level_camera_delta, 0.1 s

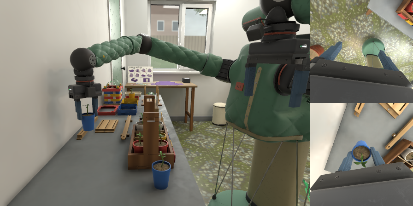R -261 214 688, 0 100 0, 67 0 74, 53. L 265 81 419, 0 100 0, -30 0 95, 110. Base. Camera 351, 0 23 97, 100 -1 0

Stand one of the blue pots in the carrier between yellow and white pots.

R552489503500500500497 L500500500500500500500 B500500500
